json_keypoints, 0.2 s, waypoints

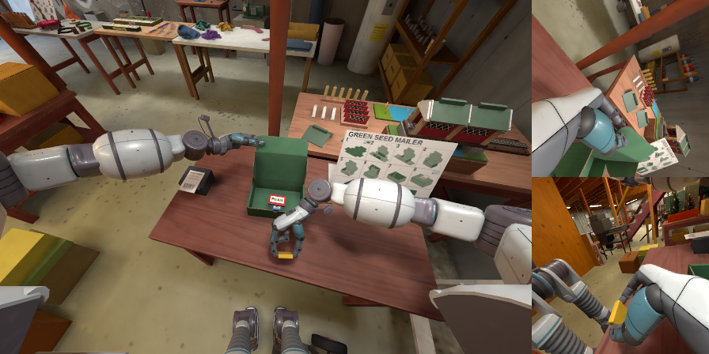R 275 -68 78, -74 4 -67, 5 100 1, 30, tips 20 22 153, 22 89 155, 9 55 79. L 653 19 249, -12 -99 -4, -81 7 58, 0, tips 22 -47 153, 31 -64 154, 6 -63 154. Base. Head 0 54. Camera 120 0 745, 59 0 -81, 0 -100 0
{"right": {"points": [364.3, -72.8, 158.5, 274.3, -92.6, 77.8, 276.6, -42.9, 78.3], "thumb": [20.5, 21.8, 153.1], "index": [21.9, 89.3, 155.0], "middle": [9.0, 54.8, 79.1]}, "left": {"points": [667.1, 138.3, 253.2, 645.2, 19.9, 254.7, 661.4, 18.4, 243.0], "thumb": [21.7, -47.0, 153.0], "index": [31.2, -64.3, 154.3], "middle": [6.0, -63.2, 154.4]}, "base": [0.0, 0.0, 0.000], "head": [0.000, 0.942]}

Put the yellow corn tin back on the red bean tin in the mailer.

{"right": {"points": [371.5, -75.9, 153.3, 276.8, -88.1, 78.5, 278.5, -53.5, 78.8], "thumb": [21.2, 31.7, 152.1], "index": [22.9, 79.7, 153.6], "middle": [9.0, 54.8, 79.0]}, "left": {"points": [667.1, 138.1, 252.1, 644.8, 19.8, 253.9, 661.6, 18.2, 241.9], "thumb": [23.3, -81.2, 137.8], "index": [28.3, -42.5, 143.3], "middle": [6.7, -53.1, 149.2]}}
